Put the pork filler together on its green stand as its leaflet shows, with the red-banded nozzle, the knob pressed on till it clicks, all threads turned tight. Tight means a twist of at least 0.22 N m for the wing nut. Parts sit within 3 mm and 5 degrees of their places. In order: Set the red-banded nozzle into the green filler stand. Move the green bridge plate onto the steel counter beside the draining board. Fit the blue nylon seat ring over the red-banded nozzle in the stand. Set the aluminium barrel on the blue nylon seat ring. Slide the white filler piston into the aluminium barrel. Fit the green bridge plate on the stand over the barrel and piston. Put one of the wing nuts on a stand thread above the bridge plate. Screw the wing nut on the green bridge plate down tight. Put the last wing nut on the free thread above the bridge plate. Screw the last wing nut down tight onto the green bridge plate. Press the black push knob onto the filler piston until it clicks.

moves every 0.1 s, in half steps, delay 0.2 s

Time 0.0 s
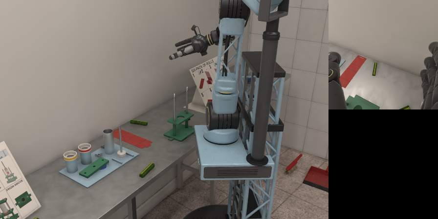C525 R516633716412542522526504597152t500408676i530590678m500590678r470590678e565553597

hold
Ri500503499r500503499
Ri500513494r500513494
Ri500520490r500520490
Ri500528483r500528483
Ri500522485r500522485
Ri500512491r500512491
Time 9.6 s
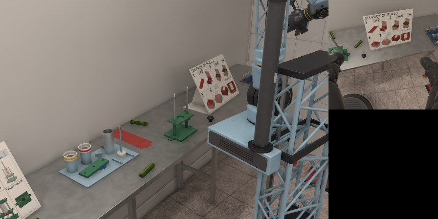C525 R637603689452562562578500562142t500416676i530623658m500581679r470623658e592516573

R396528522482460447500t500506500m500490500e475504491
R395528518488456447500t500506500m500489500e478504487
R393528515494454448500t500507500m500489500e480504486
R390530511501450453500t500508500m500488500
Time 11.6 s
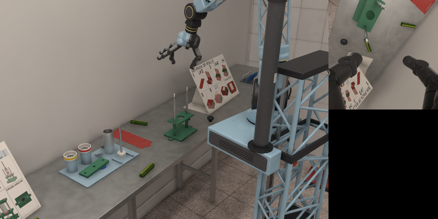C525 R520640688481596521403479507076t500449676i530622660m500548678r470622660e598516593

R390540458513438494500e486522591
R391538454513440496500i500499501r500499501e473526584
R393538452513442496500
R396540451509444494500
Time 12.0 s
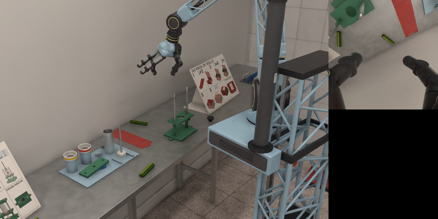C525 R495648679477595520409487460076t500449676i530625656m500548678r470625656e597520613

R396540449506446491500
R396542447505446487500
R395542442503448484500
R394542438501448484500
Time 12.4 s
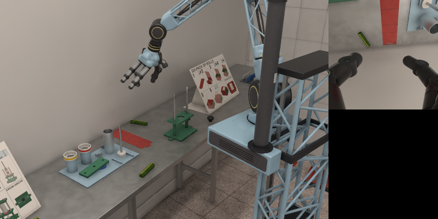C525 R472657668476596515433496426076t500449676i530624657m500548678r470624657e586527631

R395542434500450482500e396576571
R394544430498452481500
R392546426497452483500
R392548419499452484500
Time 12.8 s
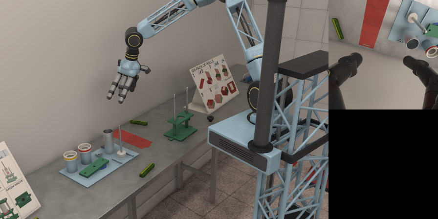C525 R450666655486599508466503406076t500449676i530624657m500548678r470624657e566542648

R395548414499456485500
R397550412498458487500e378594490
R402550409498460491500
R406550408497464495500
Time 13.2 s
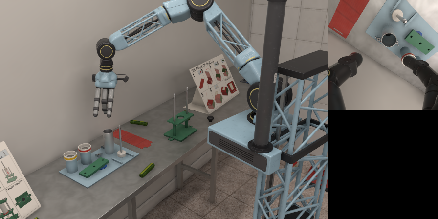C525 R427677637497600503501503400076t500449676i530624657m500548678r470624657e538561653

R416556412496470499500
R428562420498474502500
R453558448499484504500
R475548471499492506500e475536493
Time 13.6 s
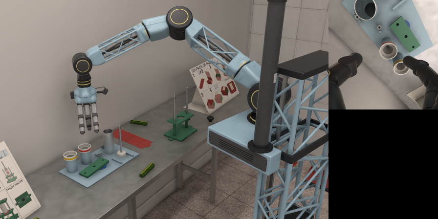C525 R407689618502600500526499404076t500449676i530624657m500548678r470624657e515580646

R491528492e493518505
Re499504504
hold
R502498500
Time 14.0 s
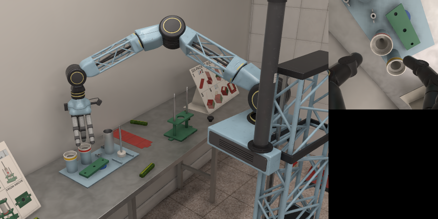C525 R402698612500600500532500405076t500449676i530624657m500548678r470624657e507589643

hold
hold
hold
hold
hold
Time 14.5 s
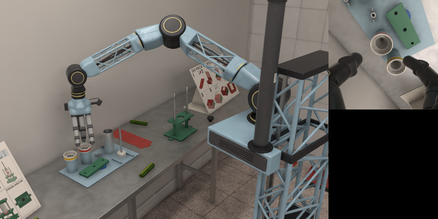C525 R402698612500600500532500405076t500449676i530624657m500548678r470624657e508589643

R502498500
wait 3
R502520502
R504540503
R504554503502500498500
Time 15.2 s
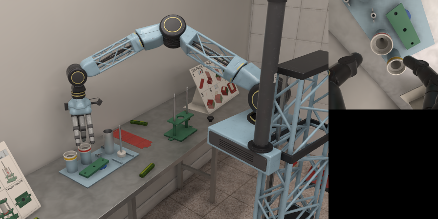C525 R402698612500600500532500405076t500449676i530624657m500548678r470624657e508588643

R502552502
R502548502e491528506
R502542502
R502536502
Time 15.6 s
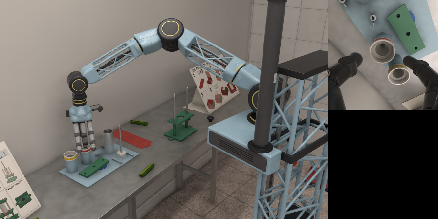C525 R403708613501600501532500405076t500449676i530624657m500548678r470624657e506593643

R500530500
R500518500
hold
hold
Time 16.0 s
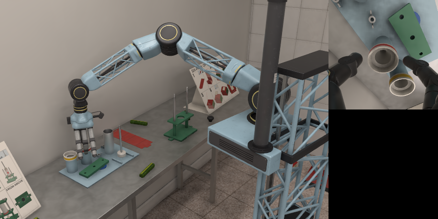C525 R403716613501600501532500405076t500449676i530624657m500548678r470624657e504597644

hold
Rt500502500m500498500
Rt500505500m500495500
hold
Rt500505500m500495500
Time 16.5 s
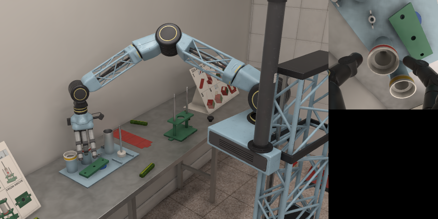C525 R403717613500600501532501405075t500450676i530624657m500547678r470624657e504598644

Rt500505500m500495500
Rt500505500m500495500
Rt500505500m500495500
Rt500505500m500495500
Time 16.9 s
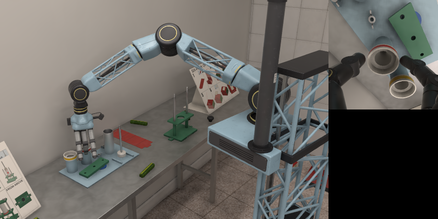C525 R403717613500600501532501405063t500455676i530624657m500541678r470624657e504598644

Rt500505500m500495500
Rt500501500m500499500
Rt500505499i500498501m500493499r500498501
Rt500510498i500494505m500484496r500494505
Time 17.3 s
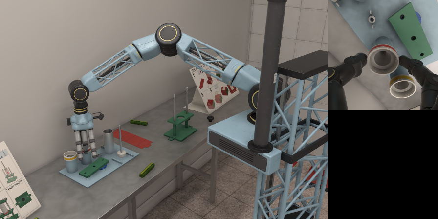C525 R403717613500600501532501405055t500459676i530624657m500538678r470624657e504598644

Rt500514497i500493506m500478494r500493506
Ri500492506r500492506
Rt500515497i500492506m500479495r500492506
Ri500492506r500492506
Ri500492505r500492505
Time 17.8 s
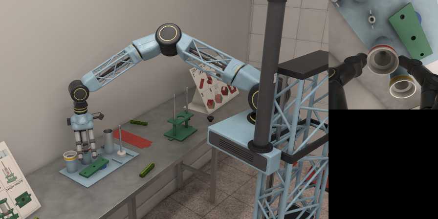C525 R403717613500600501532501405052t500460676i530617663m500536678r470617663e504598644

R500496500i500492505r500492505
R502476500i500492505r500492505
R502450500i500492505r500492505
R504420501i500492504r500492504
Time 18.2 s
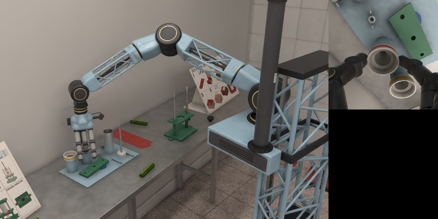C525 R403716613500600501532501405052t500461676i530607670m500536678r470607670e504598644

R507402504500502500500e526452503
R522398514500508500500
R541408529500514502500i500497501r500497501
R567424542499524506500
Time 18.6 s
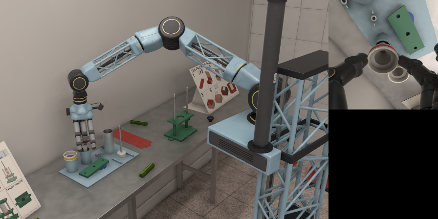C525 R404701613500600501532501405052t500461676i530598675m500536678r470598675e508589644

R590438552500536510500
R597450558501542515500
R593456555500546518500e614402510
R590460552498548520500
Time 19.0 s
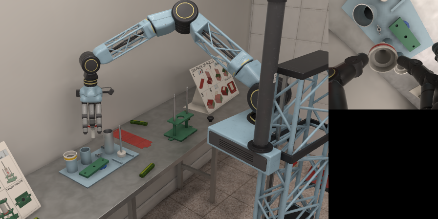C525 R417685622495600502514502401052t500461676i530595676m500536678r470595676e524570648

R590464552498550520500
R590466552496552518500
R590468552495556517500
R591468557493558517500
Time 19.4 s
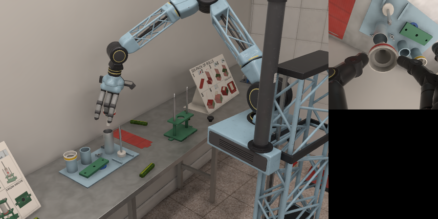C525 R436676633480598506478502402052t500461676i530595676m500536678r470595676e549549647

R591466555491558515500
R589466554488558508500
R587466556487558504500e569462459
R585466556484560499500
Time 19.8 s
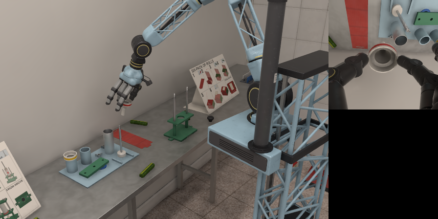C525 R455668645471595512440492420052t500461676i530595676m500536678r470595676e568533634

R585466556483560495500
R585466556482558490500
R584466558480556488500
R588464560480556486500
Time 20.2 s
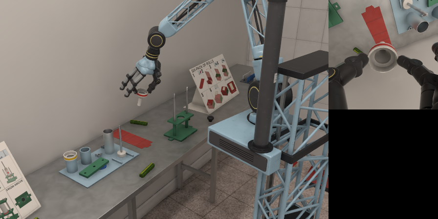C525 R474661656475596514412484455052t500461676i530595676m500536678r470595676e582525625

R591462563481556482500
R593466563481554482500
R595472566483552484500
R592498561486544487500
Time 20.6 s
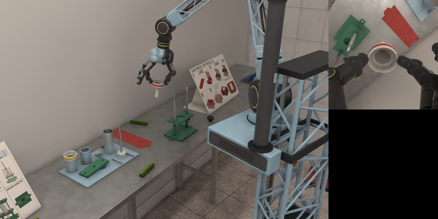C525 R494653669489599508401489498052t500461676i530595676m500536678r470595676e589522619

R579530552492534490500
R559564540495524493500e507516548
R543584529497516495500
R527582518498508498500
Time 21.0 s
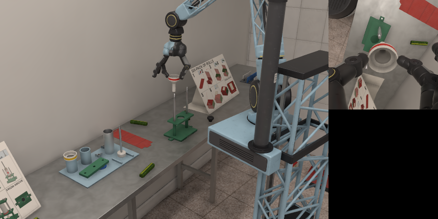C525 R513652680498600501405498531052t500461676i530595676m500536678r470595676e593522620

R513564509
R504538501
R502516500502500500500
hold
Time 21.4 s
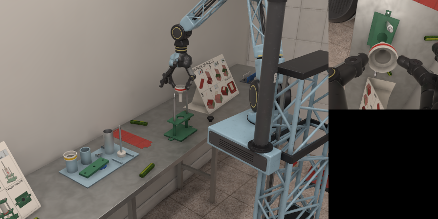C525 R520669685500600499408500539052t500461676i530595676m500536678r470595676e592527631

hold
hold
hold
R502522502
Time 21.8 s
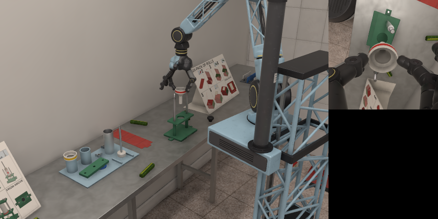C525 R520671685500600500408500539052t500461676i530595676m500536678r470595676e592527632

R504548503
R503574505
R504588503
R502592500
R500586500
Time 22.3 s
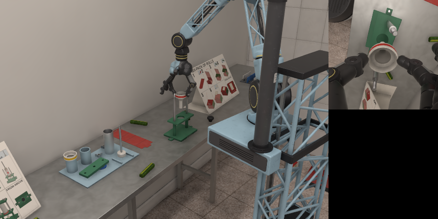C525 R520680685500600499408500539052t500461676i530595676m500536678r470595676e590530638

R500570500e475532544
R500554500
R502544500
R500536498
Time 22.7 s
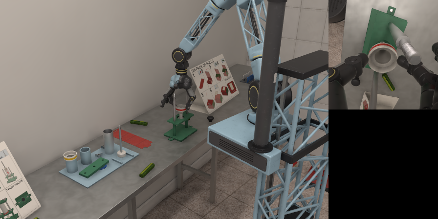C525 R520698685500600499408500539052t500461676i530595676m500536678r470595676e583538650

R500520498
R500506500
R500500500
hold
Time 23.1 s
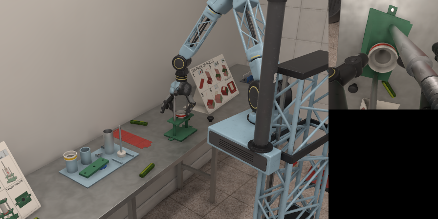C525 R521706685500600500408500539052t500461676i530595676m500536678r470595676e580542654

hold
hold
R500502500
R500506500
R500510500
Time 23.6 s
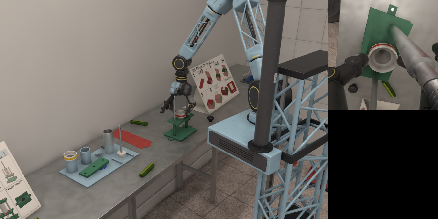C525 R521706685500600500408500539052t500461676i530595676m500536678r470595676e580542654

R500510500
R500510500
R500510500
R500512500
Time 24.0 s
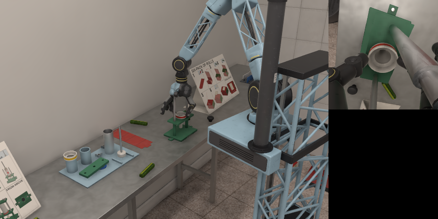C525 R521708685500600500408500539052t500461676i530595676m500536678r470595676e579543655

R500498500
hold
hold
hold
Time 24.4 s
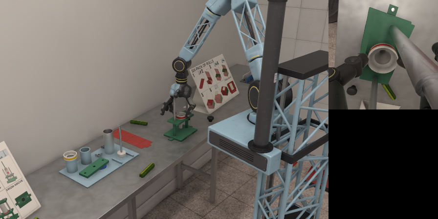C525 R520708685500600500408500538052t500461676i530595676m500536678r470595676e579543655

hold
hold
R502502500t500507499m500489498
Rt500499500m500499500
Rm500501500
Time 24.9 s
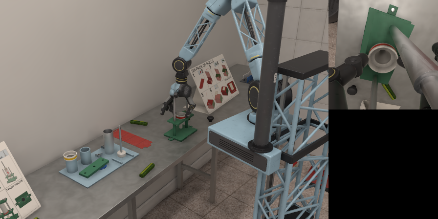C525 R520708685500600500408500539052t500461676i530595676m500536678r470595676e579543655

Rt500499500
Rm500501500
R500500500t500499500
Rt500495500i500502499m500505500r500502499
Rt500490500i500515492m500509500r500515492
Ri500517491m500509500r500517491
Rt500495500i500516490m500505500r500516490
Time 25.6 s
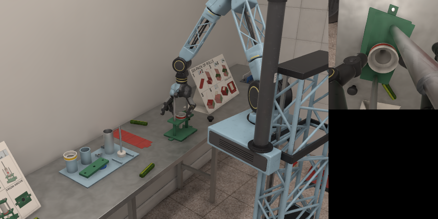C525 R521708685500600500408500539058t500458676i530595676m500540678r470595676e579543655

Ri500515489r500515489
R500486500t500498500i500513490m500502500r500513490
R500464500t500494500m500506500
R498436498t500491500i500505496m500509500r500505496
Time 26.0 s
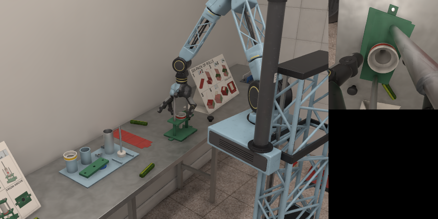C525 R521708685500600500408500539074t500451676i530614665m500547678r470615665e579543655

R495410493t500489500m500511500
R487392485500496500500t500488500m500511500
R473386474502494500500t500488500m500511500
R458388463502490500500t500487500m500512500
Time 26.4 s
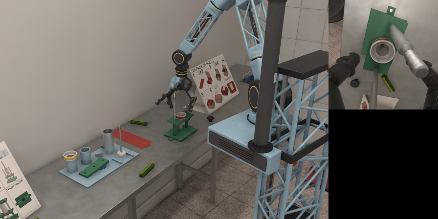C525 R520696685500600500408500539089t500443676i530624658m500556678r470624657e584536647

R450394453504486501500t500487500m500512500
R442414444507482504500t500490500m500512500
R430444433511476508500t500487500m500511500e499478443
R418478422514470513500t500487500m500511500e491488462
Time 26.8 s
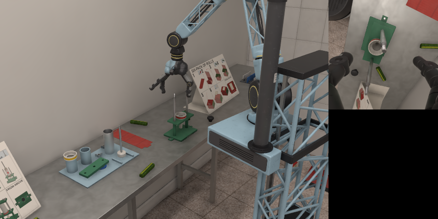C525 R512672678499600503405498532118t500429676i530624657m500570678r470624657e588526630

R410504417515464515500m500511499
R409518415515460517500t500493501m500509500
R407524414515456517500t500497501m500506500
R409528415513454517500t500496500
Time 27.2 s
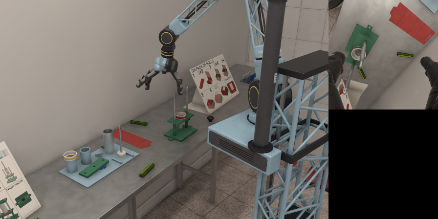C525 R495665663489599512401488510147t500415676i530624657m500585678r470624657e585523620

R409528415510454512500t500496499
R409528415509454506500
R407526416508454500500
R405526416507456495500e422538535
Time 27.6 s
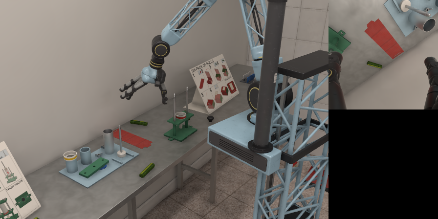C525 R475671645475596515405479476152t500409677i530624657m500591678r470624657e576525620

R405526416506458491500
R407526416507460487500
R407526416507462487500
R407528416509466487500
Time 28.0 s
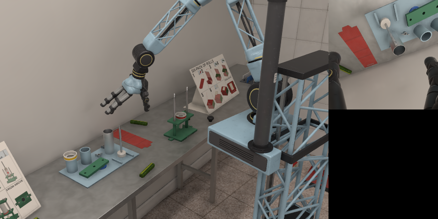C525 R454676628475596512417485446152t500407676i530624657m500591678r470624657e559533627

R406532418508468489500
R415546424505472493500e399570496
R429570437503480496500e407574496
R446594455502486498500e414572491
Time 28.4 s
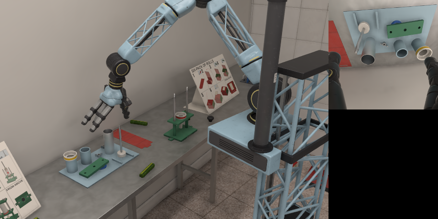C525 R434683610482598512433497425152t500407676i530624657m500591678r470624657e536546629

R462612466502492500500e423570487
R474614478500494502500
R480608490499496504500
R486590497
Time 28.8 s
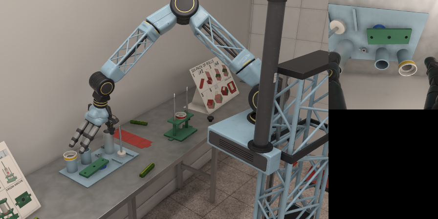C525 R421702599485598512443501418152t500407676i530624657m500591678r470624657e517562627

R490566500
R495538503
R499514504
hold
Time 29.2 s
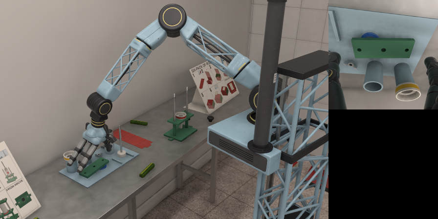C525 R418721597484598511444500417152t500407676i530624657m500591678r470624657e507574625

hold
R502500502
hold
hold
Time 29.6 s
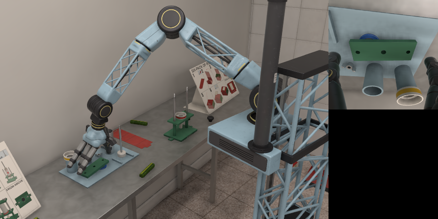C525 R418723597483598511444500417152t500407676i530624657m500591678r470624657e506575625

R500502500
R498506500
R496510501
R496512501
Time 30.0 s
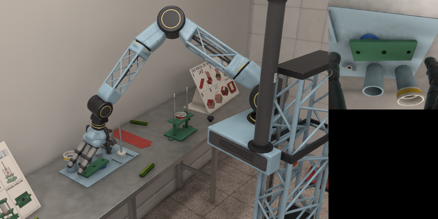C525 R417724598483598511444500417152t500407676i530624657m500591678r470624657e506575625

R498512502
R498510500e495510505
R496508499
R496510501
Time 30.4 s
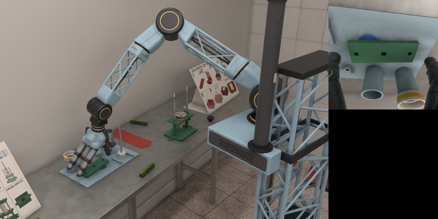C525 R417726598483598511444500417152t500407676i530624657m500591678r470624657e505577625

R496510501
R498510502
R500510502
R500512500
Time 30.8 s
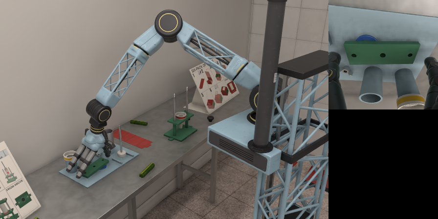C525 R416728598483598511444500417152t500407676i530624657m500591678r470624657e504579625

R500512500
R498512500
R498510502
R500510502
